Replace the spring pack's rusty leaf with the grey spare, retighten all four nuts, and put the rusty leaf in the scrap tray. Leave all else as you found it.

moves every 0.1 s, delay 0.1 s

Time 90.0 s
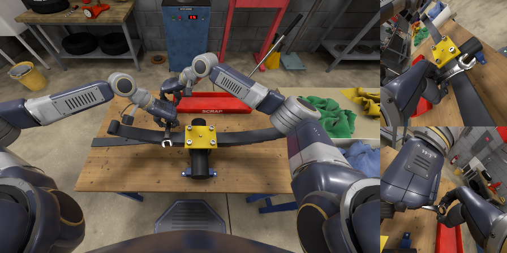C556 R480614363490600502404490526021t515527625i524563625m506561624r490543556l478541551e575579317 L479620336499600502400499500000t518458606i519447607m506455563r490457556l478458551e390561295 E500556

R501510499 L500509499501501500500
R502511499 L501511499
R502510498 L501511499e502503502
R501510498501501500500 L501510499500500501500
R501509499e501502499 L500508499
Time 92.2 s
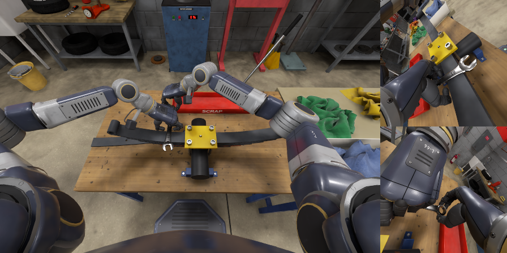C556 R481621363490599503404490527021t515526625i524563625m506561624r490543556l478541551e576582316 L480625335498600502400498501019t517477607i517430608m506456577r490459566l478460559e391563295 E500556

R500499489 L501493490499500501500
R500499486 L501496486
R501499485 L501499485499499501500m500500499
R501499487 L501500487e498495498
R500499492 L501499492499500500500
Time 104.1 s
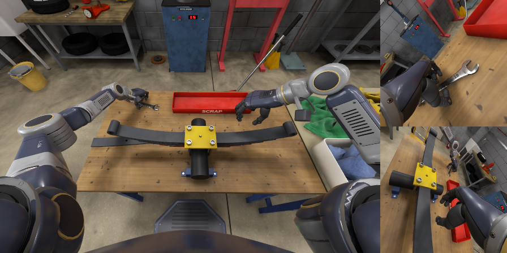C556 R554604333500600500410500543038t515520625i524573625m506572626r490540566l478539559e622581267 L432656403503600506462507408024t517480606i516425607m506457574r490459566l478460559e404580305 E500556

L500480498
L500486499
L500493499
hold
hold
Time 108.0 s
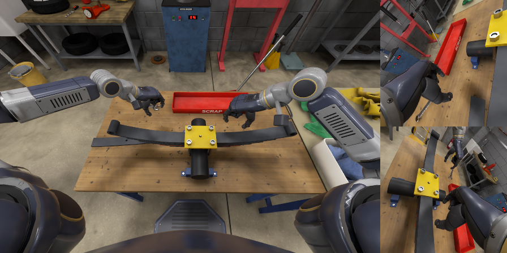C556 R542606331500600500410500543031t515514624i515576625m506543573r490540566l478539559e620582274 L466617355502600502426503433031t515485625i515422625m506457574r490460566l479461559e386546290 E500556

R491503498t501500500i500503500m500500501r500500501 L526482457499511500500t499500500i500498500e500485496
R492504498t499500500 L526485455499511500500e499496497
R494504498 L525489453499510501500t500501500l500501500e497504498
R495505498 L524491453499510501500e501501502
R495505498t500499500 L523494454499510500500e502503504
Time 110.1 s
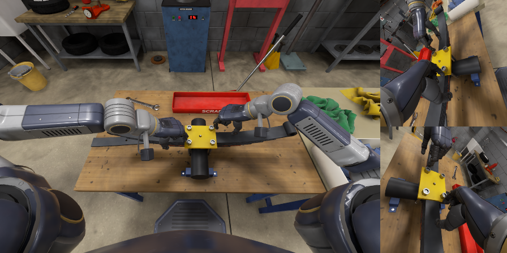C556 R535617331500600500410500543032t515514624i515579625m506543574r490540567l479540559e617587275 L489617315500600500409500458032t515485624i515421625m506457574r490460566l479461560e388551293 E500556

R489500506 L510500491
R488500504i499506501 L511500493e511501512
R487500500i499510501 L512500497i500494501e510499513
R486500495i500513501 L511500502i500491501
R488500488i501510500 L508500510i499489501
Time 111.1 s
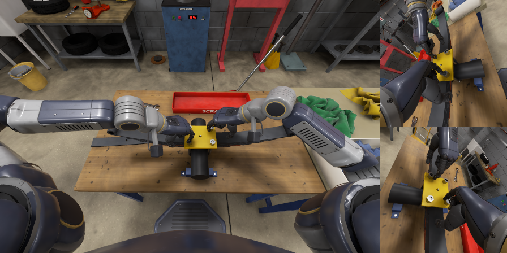C556 R532617327500600500409500542038t515514624i518588626m506543574r490540567l479540559e617588275 L491617317501600500409501458036t515485624i514412625m506457574r490460566l479461560e391551296 E500556

R507500518i497489500e499494509 L497500483i500507500
R498500521i495490499 L509500483i502509500
R493500517i493493499 L519501490i502504500e514500517
R492501510i492498499 L521501504e517499520
R496500501i492503500 L514501515e511500513
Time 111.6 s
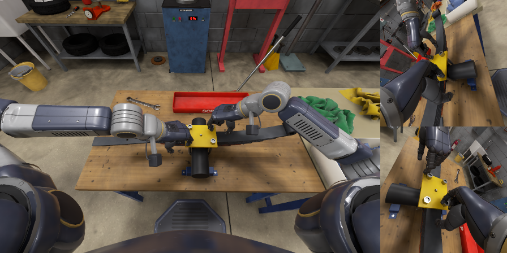C556 R528617331500600499409500540028t515514624i519569625m506543574r490540567l479540559e615587283 L495617313500600500409500459030t515485624i516425625m506457574r490460566l479461560e394551301 E500556

R502500494i492508500 L502500521e503499503
R511500493i494509500 L489500518i499495501
R517499497i495507500 L481500509i498501500
R517499507i496503500 L482500494
R513499516 L489500484i500505500
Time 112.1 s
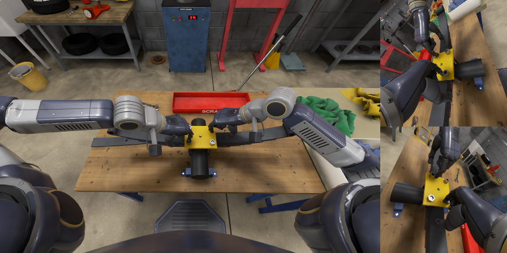C556 R533618328500600500409500541031t515514624i514576625m506543574r490540567l479540559e617588275 L490617317500600500409500458033t515485624i514418625m506457574r490460566l479461560e390551296 E500556

R502499519 L502500482i501504500
R489500514i497506500 L512500485
R483500503i497507500 L517500494
R483499491i498506499 L517500505i501494500
R491499483i499504499e501499500 L509499514i500489501e510497511
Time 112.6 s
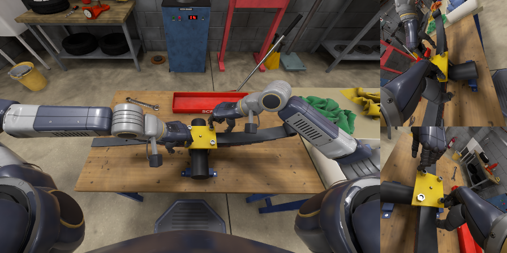C556 R529617332500600500410500543035t515514624i512584625m506543574r490540567l479540559e615587281 L495617312500600499409500459026t515485624i517432624m506457574r490460566l479461560e394553300 E500556

R501499481i500499499 L500499520i498485501
R504500488i500495500 L496499518i497485501
R502500497i501493500 Li495483500
R501501502i501493501 Li493483500
Ri502495500 Li493491499
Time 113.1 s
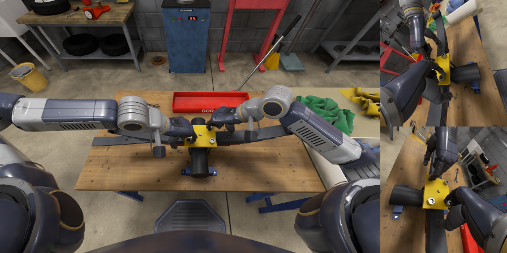C556 R529617328500600500410500543034t515514624i514580625m506543574r490540567l479540559e615587279 L495617318500600500409500459035t515485624i516414625m506457574r490460566l479461560e394551301 E500556

Ri501497500 Li497501500
Li501507500
L500499496i502508500
Ri499501501 L500499497i502506500
L500500498
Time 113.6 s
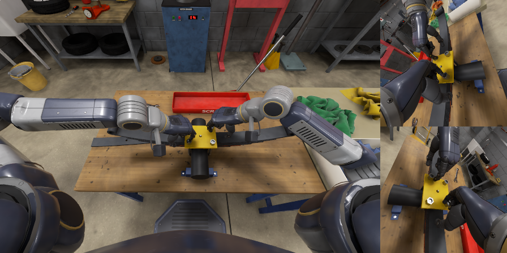C556 R529617327500600500410500543032t515514624i515577625m506543574r490540567l479540559e616587278 L494617318500600500409500458033t515486624i514418625m506457574r490460566l479461560e394551300 E500556

Ri499501500 Li501503500
Ri499502500
R500500500500500500500 Li501504500
R505499500 L495499498
R513499500i499503500 L487499497
R516499505 L484500492i501506500
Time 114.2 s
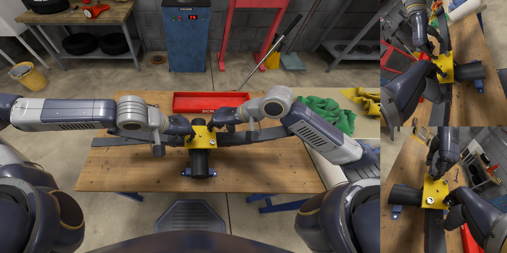C556 R530617327500600500409500542033t515514624i516580626m506543574r490540567l479540559e617587276 L493617317500600500409500458034t515485624i514417625m506457574r490460566l479461560e391551297 E500556

R512499514i498500499 L488500484i502509500
R501499518 L499500481i502509501
R489500514 L511500485i502504501e510501511
R483500505i499507500 L516500496i500499500e515500518
R481500493 L515500506i500496500
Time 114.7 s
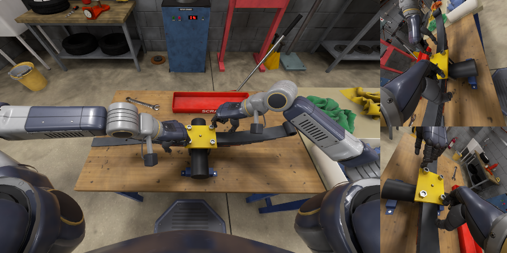C556 R532617334500600500410500543031t515514624i514575625m506543574r490540567l479540559e615586281 L492617311500600500409500458029t515485624i516426626m506457574r490460566l479461560e392551298 E500556

R487500483i500507501 L507499513i499492500
R499499478e505500490 L496498517i498492500
R510499484i502497501 L486499516i498492500
R517500496i502491500 L479500509i497498499
R515500508i501488500 L482500494i497506499
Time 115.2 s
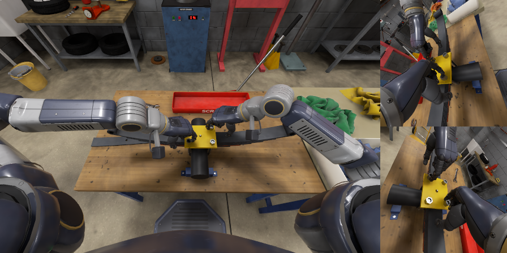C556 R530616328500600500410500543038t515514624i515590625m506543574r490540567l479540559e616587278 L494616317501600500409500459036t515485624i516412625m506457574r490460566l479461560e392551299 E500556

R509500517i499487500 L491500483i499510500
R501500520i497489499 L503500481i501512500
R494500518i494491499 L516500486i502508500e512501514
R491501512i493496499 L519501502i501503500
R493501503i492501500 L515501514i501499501
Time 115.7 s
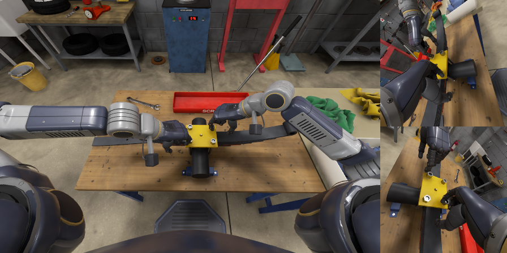C556 R530616332500600499408500540029t515514624i522571625m506543574r490540567l479540559e615587283 L493616312500600500409501458031t515486624i514423625m506457574r490460566l479461560e393551301 E500556

R499500496i492506500 L505500518
R508500491i493509500 L492499518i499496501
R514499494i493508500e509498483 L483500510i499500500
R517499503i494504499 L480500497i500504500
R514499512i495502499 L486499486i501504500
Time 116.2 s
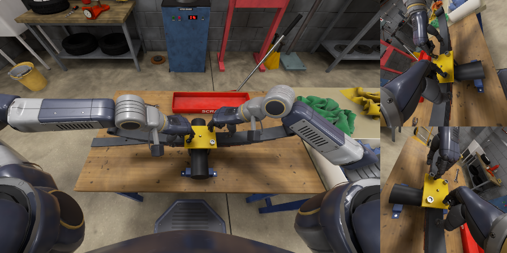C556 R531617327500600499409500541032t515514624i515578625m506543574r490540567l479540559e617587275 L492616317500600500409500458033t515485624i514417626m506457574r490460566l479461560e390551296 E500556

R505499519 L498499481i501504500e498498495
R492500515i496505500 L509500485e505498507
R483500507i496506500 L516500494
R482500495i497507500 L515500504
R487499484 L509500513i500497500
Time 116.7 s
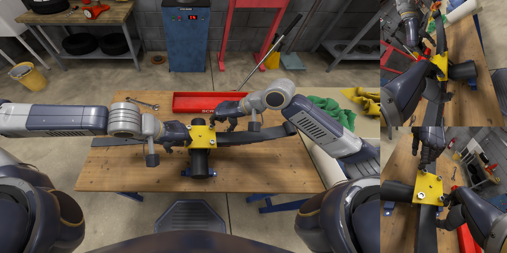C556 R530616334500600500410500543033t515514624i513580625m506543574r490540567l479540559e615585281 L494616311500600500409500459030t515485624i516424626m506457574r490460566l479461560e393550299 E500556

R497499480i498501500 L499499516i499496499
R509500483i499496500 L487499515i498497499
R516501493i500493500 L484500511i498502499
R517501505i501487501e505496491 L488501508i499506500
R516501513i500483501 L495501506i500505500
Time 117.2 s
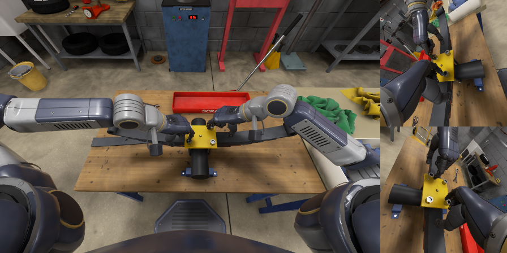C556 R532616327499600500409499542040t515514624i514593625m506543574r490540567l479540559e618586276 L492616318500600500409500459033t515485624i515418625m506457574r490460566l479461560e392550297 E500556

R515502515i498481500 Li500502501
R514503514i497478499
Ri495476499
R512503511i493474498 Li501500500
Ri492470497
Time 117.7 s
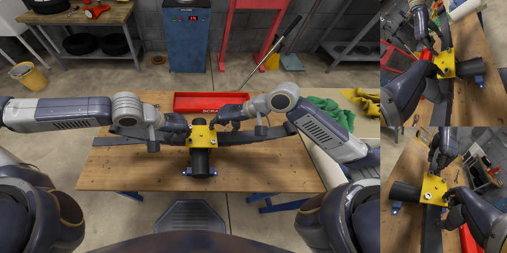C556 R534616331498600499408499539040t515514624i522594626m506543574r490540567l479540559e618586277 L491616320501600500409501458032t515486624i514421626m506457574r490460566l479461560e392551298 E500556

Ri492467497
Ri493465496
Ri494463495
Ri495461494 L504500502
Ri496460493 L506501503
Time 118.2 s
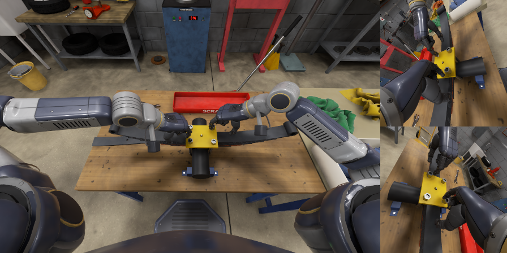C556 R534616331498600500408498539039t515514624i519591626m506543574r490540567l479540559e619586277 L491616320501600500409501458032t515485624i515421625m506457574r490460566l479461560e393551298 E500556

Ri498459492 L506501502
Ri498458492
Ri499459492
hold
hold
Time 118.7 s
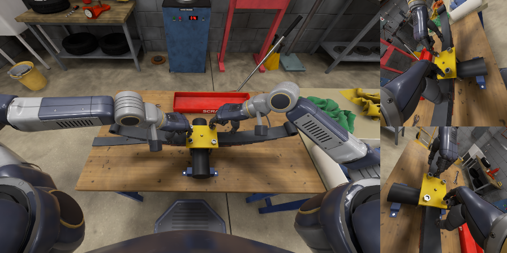C556 R533615330497600499408497538038t515514624i516589625m506543574r490540567l479540559e619587277 L493617321501600500409501458032t515485624i515421625m506457574r490460566l479461560e394551299 E500556

hold
R499504500
R483502492
R487495492i503465492
R500487496i500482495
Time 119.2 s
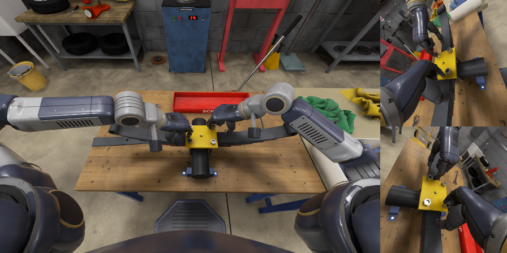C556 R527615328499600500409499541022t515514624i516558621m506543574r490540567l479540559e616586281 L492617320500600500409500458032t515485624i515421625m506457574r490460566l479461560e392551298 E500556

R517486503i496518505
R529492508i496526507e510494484
R523497507i498523505
R510499504i500512501
hold
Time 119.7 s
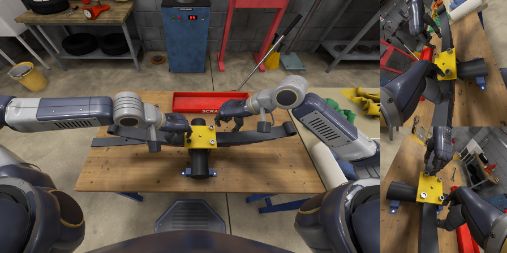C556 R535611330500600500410500543030t515514624i514574625m506544574r490540567l479540559e618584277 L492617320500600500409500458032t515485624i515421625m506457574r490460566l479461560e391551298 E500556

hold
hold
hold
hold
hold
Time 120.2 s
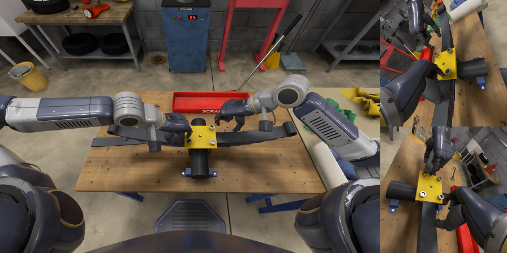C556 R536611331500600500410500543033t515514624i515579625m506544574r490540567l479540559e618583276 L492617320500600500409500458032t515485624i515421625m506457574r490460566l479461560e391551297 E500556

R495500500t500506500i500495500 L505500503500505500500t500495500i500505500
R489500501500499500500 L509500506500509500500
R488500503t500506500i500495500 L511499505500510500500i500505500
R488500503500499500500t500504500i500496500 L511499502500511500500t500496500i500505500e511501511
R488500501t500504500i500496500 L512500498500511500500t500496500i500505500
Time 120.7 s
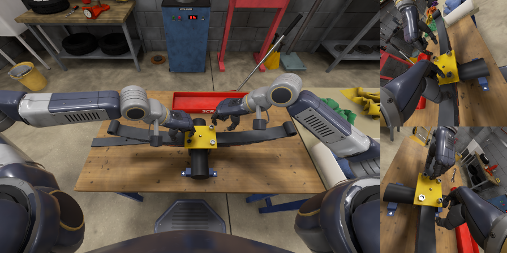C556 R531611332500600500409500542024t515520624i515574625m506543574r490540567l479540559e616583281 L496617322500600500404500473024t515480624i515427626m506457574r490460566l479461560e395552302 E500556

R488500501500499500500t500501500i500499500r500500499 L511500496500511500500
R488500502500498500500t500505499i500495499m500500499r500500498 L509499495500510500500i500503500
R488500502t500502500i500498500m500500501r500500499 L508499493500510500500t500494499i500507499m500500498r500499498l500499498
R488500502501499500500t500503500i500497500m500501500 L505500492500511500500t500499500i500502500m500500501r500499500l500499500
R489501502t500500501i500500501m500500501r500500501l500500501 L503500491501510500500i500499500m500500501
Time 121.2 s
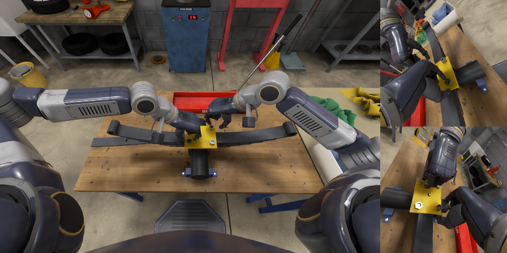C556 R525612334500600500408500539018t515524624i515570625m506543574r490540565l479539559e613583287 L501617320499600500400499493014t515475624i516434625m506457573r490460565l478461559e399555306 E500556

R493505501500499500500t500503500i500497500m500500499r499500500l500499500 L501499494501506499500i499496500l500500501
R498510499t500499500i499500500m500500501r500500501e499503499
R500511498i499500500e500504497
R500509499i500501500m500500501e501504497
R500505499
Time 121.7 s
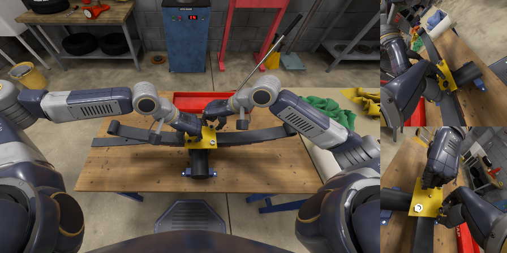C556 R523616334500600500408500538018t515524624i515570625m506543575r490540566l479539559e612584288 L501617318500600500400500499018t515476624i515430625m506457574r490459566l478460560e399556306 E500556

hold
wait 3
L499500499
L497500498
hold
hold
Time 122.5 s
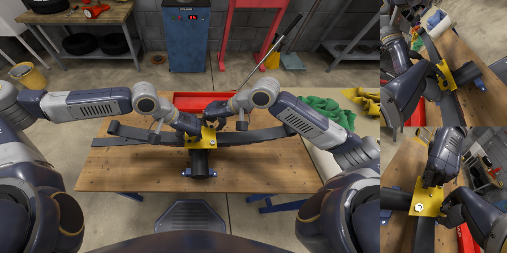C556 R523617334500600500408500538018t515524624i515570625m506543575r490540566l479539559e612584287 L500617318500600500400500498018t515476624i515430625m506457574r490459566l478460560e399557305 E500556

hold
Rt500506500i500495500 Lt500495500i500504500
hold
Lt500495500i500504500
Rt500505500i500495500 Lt499496500i500505500
Rt500504500i500495500 Lt499496500
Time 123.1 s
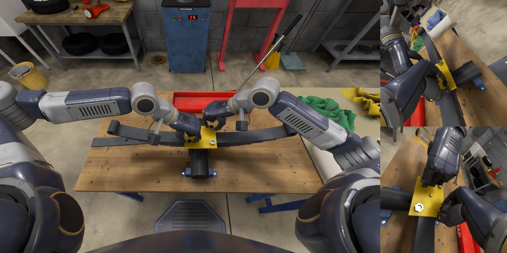C556 R523617334500600500408500538010t515529624i515565625m506543575r490540566l479539559e612584287 L501617318500600500400500498011t515471624i515434625m506457574r490459566l478460560e399557305 E500556

Rt500504500i500495500 Lt500496500i501505500
Rt500501500i500498500 Lt500496500i500505500
Rt500505498i501495498m500500499r500500499l500501500 Lt501500500i500501500
Rt500509497i501491497m500500497r500500497l500501498 Lt501496499i501504499m500500499r500500499l501500499
Rt501512496i502489496l501500497 L499500499t501491497i501508497m500500497r500500497l501500498
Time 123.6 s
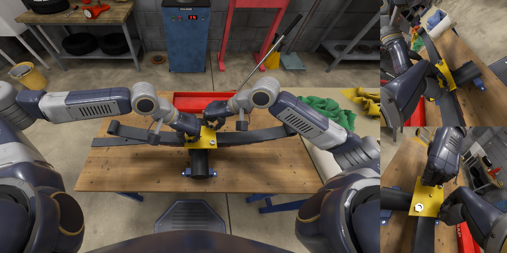C556 R523617334500600500408500538006t515532624i516562625m506543574r490540566l479539559e612584287 L501617318500600500400500498007t515469625i515438626m506457574r490459566l478460560e399557305 E500556

R500499499500497500500m500500497r500500497l501500497 L499500499500497501500t501488496i502511496l501500497
R500499499500485500500i502489497m500500497r500500497l501501498 L499500499500484501500m500500497r500500497e501483500
R500499499500472500500m500500497r500500497l500500498 L500500498500472500500t500489497i502511497m500500497r499500497l500500498e500487499
R500499499500466500500t499510497m500500497r500500497l500500498 L500500497500467500500m500500497l500500498
R499499498500463500500 L500499498500463500500m500500497r500500497l500500498e503542502
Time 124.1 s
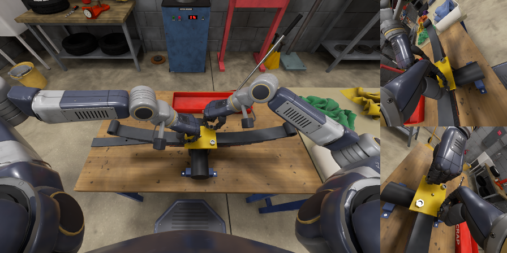C556 R523617334500600500401500511005t518533624i515563626m506544569r490540561l479540555e609583292 L500617318499600500405499470004t515467624i516439625m506456570r490460562l479460556e399552305 E500556

R499499498500459500500t495509497m500500497r500500497l500501498 L500499499500459500500e512569505
R500499500501463500500 L500498500500462499500t502490497m500500497r500499497l500499498e520549509
R500497502501473501500t495510497m500500497r500501497l500501498 L500497500501472499500
R500494502500484500500 L501495499500483500500
R499492502t493510497m500500497 L500493499t502489497m500500497r500499498l500499498
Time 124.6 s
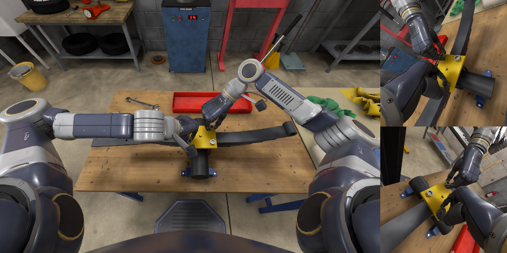C556 R523616334500600500413499451005t519533624i516561626m507544566r491540558l479541552e601580303 L500616318501600500440500420005t514467624i516439625m507456566r490459558l478459553e407572309 E500556

R499489500t496510497m500501498r499501499l500501499 L500490499
R499486499 L499488498
R500489499t502510497m500501499r499502499 L500490498m500499499r500499499l500499499
R500495499 L500495498
hold
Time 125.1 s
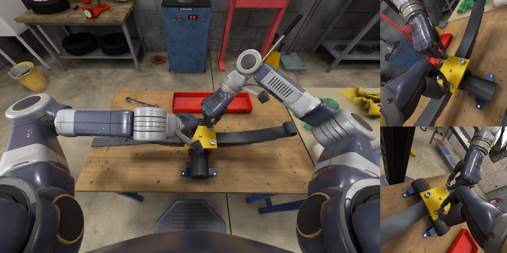C556 R523611334500600500414500448006t513533624i516561626m507545563r490542556l478542551e600578304 L501611318500600500442500418005t515467624i516439625m507456563r490458556l478458551e408570310 E500556

hold
hold
Rt503510497
R503498495500501500500 L497498500500502500500
R510496489500503500500 L492497501500507500500
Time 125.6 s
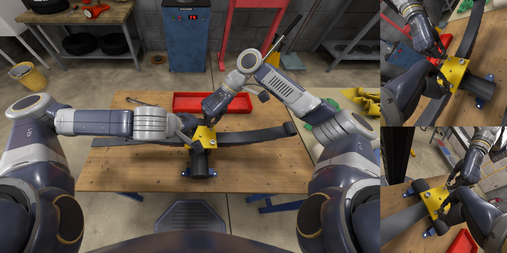C556 R523611333500600499414500449006t514533624i516561626m507545563r490543556l478542551e601578303 L500611318500600499441500419005t515467624i516439625m507455563r490457556l478458551e407570310 E500556

R516496483501506500500e519502481 L487498500500512500500
R519500478500508500500e522505475 L484501498500516500500
R520505476500508500500e522509470 L483504495500517500500
R519508475500508500500e519511468 L482506493500517500500
R518511475500508500500e517513466 L483508491500517500500
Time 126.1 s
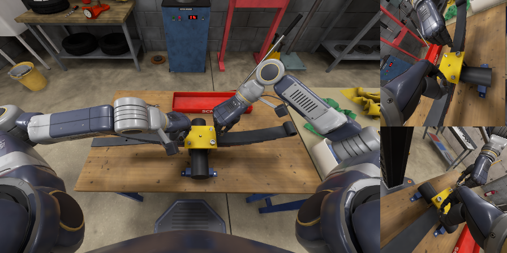C556 R534612322500600500408500461006t515533624i516561626m507545563r490543556l478542551e612582288 L491612317500600499421499439005t515467624i516439625m507455563r490457556l478458551e392570297 E500556

R516514475500509500500e515514464 L484510489500517500500e479500473
R514517474499509500500 L484512486500517500500e482500473
R513521474499509500500 L485515484501517500500e484503473
R511526475500510500500 L486520482500517500500
R510530476500511500500 L486526480500518500500
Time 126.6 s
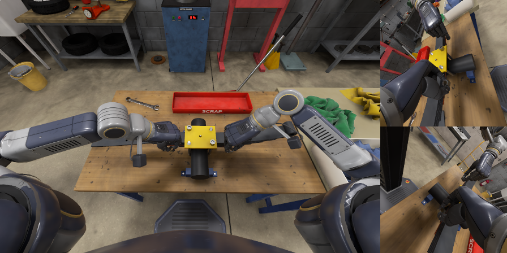C556 R541623309500600500402500479006t515533624i516561626m507545563r490543556l478542551e618591265 L483620310500600500406500467005t515467624i516439625m507455563r490457556l478458551e383572282 E500556

R510533478500511499500 L486532480500517500500
R510537482500511499500 L487538480500515500500
R509538486500511500500e492511457 L489543484500513500500
R508537490500509500500t503510497i501489496 L491545489500510500500
R506534494500507500500 L492541493500507501500e501511494
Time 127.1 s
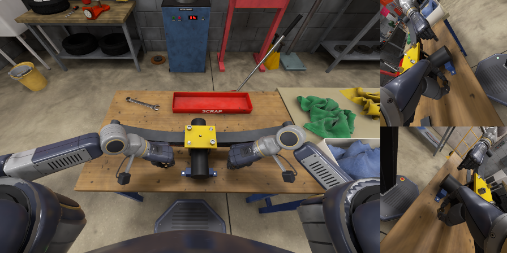C556 R547644300500600500400500499006t515533624i516561625m507545563r490543556l478542551e615599241 L477642301500600500400500493005t515467624i516439625m507455563r490457556l478458551e381579271 E500556

R504529496500505500500e496503485 L495535496501504501500e503509498
R502523498e502496495 L497527498501502500500
R501517499500501500500e505494501 L499518498
R501510499e504496501 L499510498
hold
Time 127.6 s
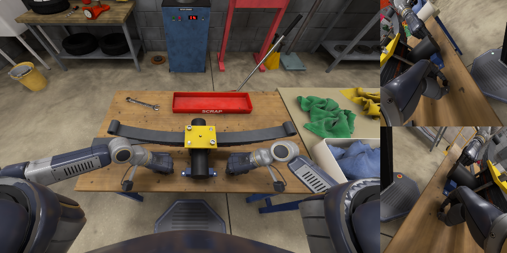C556 R548655299500600500400500504006t517532624i516561625m507545563r490543556l478542551e615599237 L475656300500600500400500497005t515467624i516439625m507455563r490457556l478458551e382584269 E500556

R501502499 L500500499
hold
Rt500510497
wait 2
L501499500
hold
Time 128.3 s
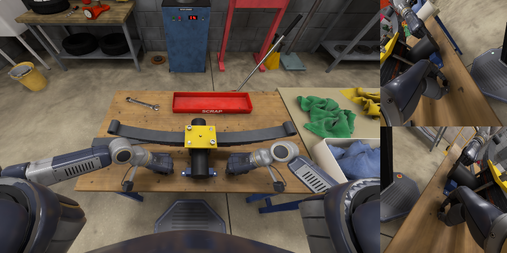C556 R548655299500600500400500504006t516532624i516561625m507545563r490543556l478542551e615598237 L475656300500600500400500497005t515467624i516439625m507455563r490457556l478458551e382584270 E500556

hold
hold
Rt500505499i501495499 Lt501494499i500506499
Rt501500500i500499500 Lt500499500i500501500
Rt500498500i500501500 Lt500502500i500499500
Rt500497500i500502500 Lt500503500i500497500
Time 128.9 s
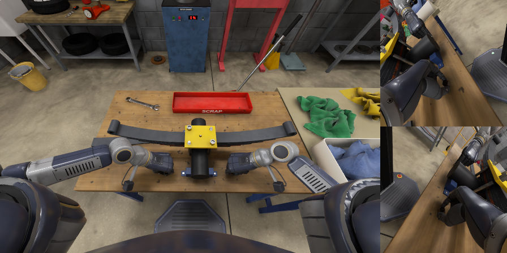C556 R548655299500600499400500504007t517532624i515562625m507545563r490543556l478542551e615598237 L475656300500600500400500497006t515468625i516438626m507455563r490457556l478458551e382584270 E500556

Rt500496500i500504500 Lt500504500i500496500
Rt500492500i500509500m500500502r500499502l500499501 Lt500508500i500492500m500500502r500501502l500501501
Rt499486500i499515500m500497504r501497503l501497503 Lt500515500i500485500m500501505r500503503l501502504
Rm500498507r500498506l501498505 Lm500500506r500502506l500501503
Rt499492500i500508500m500499508r500499504l500499503 Lm500500506r500501504l501502505
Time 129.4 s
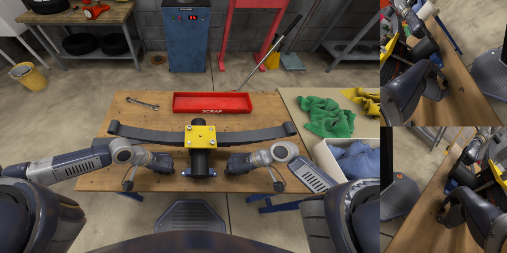C556 R548656299500600499400500504024t516520624i515574625m507543566r490540558l478540553e615599237 L475656300500600500400500497024t515480625i516426626m507456566r490459558l478459553e382584270 E500556

Rr500500503l500500502 Lm500500506r500500503l500500503
Rm500501504r500500502l500500502 Lr500500502l500500503
Rt500499500r500500502 Lm500501503r500500502l500500502
Rm500500502r500500502 Lr500500502
R500499499r500500502l501500502 L500499499r500500502
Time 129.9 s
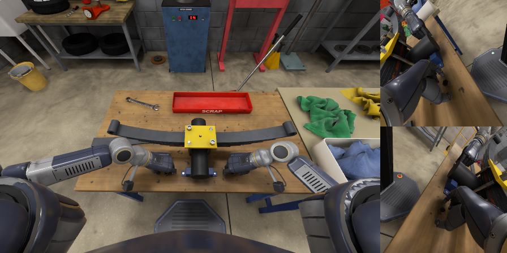C556 R548655299500600499400500504032t515515624i515579625m507543574r490540564l478539558e615599237 L475655300500600500400500497032t515486624i516421626m507457574r490460564l478460558e382584270 E500556

Rr500500502 Lr500500502l501500501
Rr500500502
Rl500500501 Ll500501501
Ll500501501
R499494499 L500494500
R499486500 L500485500
R498474502 L501473502500499500500
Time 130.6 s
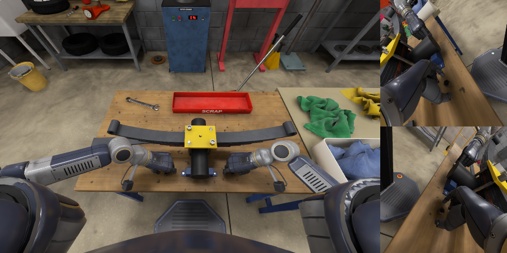C556 R548653299500600500400500504032t515515624i515579625m507543574r490540566l479539559e615598238 L475652300500600500400500497032t515486624i516421626m507457574r490460566l479461560e382582270 E500556

R496463505500501500500 L503460505500498500500
R494456507500503500500 L505452508500496500500
R493453507500505500500 L506449509500493500500
R492455509500508500500 L507451516499490500500e501478518
R491459513500512500500 L509456527500488500500e504478525
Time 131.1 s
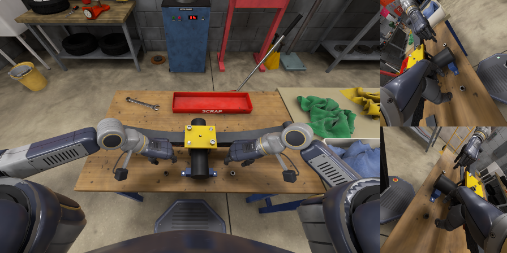C556 R544629304500600500401500512032t515515624i515579625m507543574r490540566l479539559e619594247 L478627306500600500401500486032t515486624i516421626m507457574r490460566l479461560e380572276 E500556

R489464517500515500500 L512464536500487500500e510483531
R487469519500516500500 L515472542500486500500e514486534
R486474518500515500500 L517478543500486500500e517488534
R486478515500514500500 L517483540500488500500e518489531
R488485510500510500500 L513489528501491500500e514491522
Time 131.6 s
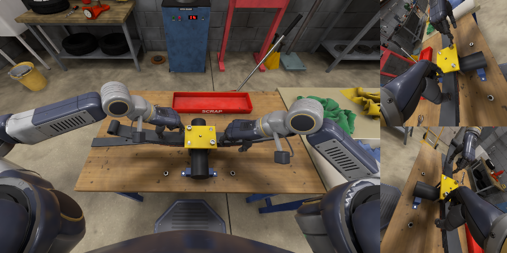C556 R537613313500600499408501539032t515515624i515579625m507543574r490540566l479539559e621588263 L486612328500600499407499462032t515486624i516421626m507457574r490460566l479461560e388564293 E500556

R494493504501505500500 L506495512
R498497500 L501498502
hold
hold
hold
